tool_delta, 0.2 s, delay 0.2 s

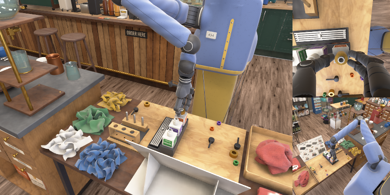R 181 666 866, -1 100 2, 55 -2 84, 38, tips 0 -31 176, 15 30 178, -15 30 178. Base. Camera 803, -1 56 83, 100 1 0

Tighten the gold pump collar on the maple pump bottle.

R499501500501501406500t500500500i500500500m500500500 B500500500
